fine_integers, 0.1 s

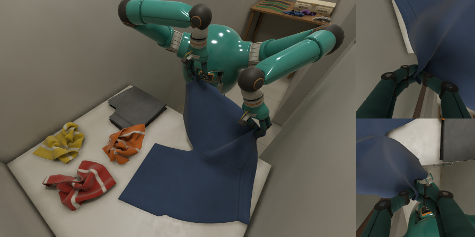R 382 -34 1081, -10 3 -99, -40 -92 1, 0, tips 0 -9 145, 12 5 145, -12 4 145. L 521 248 997, -3 43 -90, -57 -75 -33, 0, tips 0 11 145, 12 -2 146, -12 -3 146. Base. Camera 967 52 1490, -63 -17 -76, -29 96 2
38216,-3376,108073,-30633,6341,1599,0,0,-918,14467,1151,510,14507,-1151,361,14536,52143,24790,99745,-25967,8091,2242,0,0,1089,14466,1151,-240,14633,-1151,-328,14613,0,0,0

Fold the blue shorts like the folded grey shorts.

38201,-3394,108070,-30636,6343,1588,0,0,1686,12876,1152,-1320,13522,-1152,-1576,13509,52136,24783,99751,-25966,8088,2236,0,0,-1564,12895,1152,1883,13410,-1152,1701,13394,-21,10,-1
